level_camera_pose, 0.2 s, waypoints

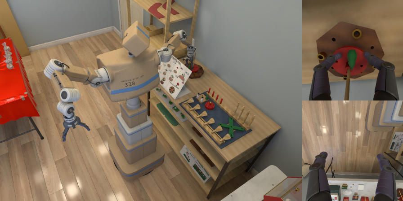R -423 1071 752, 0 100 0, 85 0 52, 126, tips 0 -74 146, 0 74 147. L 414 1347 1789, 8 100 3, -43 1 90, 57, tips 0 37 146, 0 -36 147. Base. Camera 1417, 1 72 70, 100 -2 0
R394768438500600500585500552126t500500500i500500500 L603837697508600503457501590057t500500500i500500500 B500500500

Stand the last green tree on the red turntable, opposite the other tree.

L603836697508600503457501590058i500499500
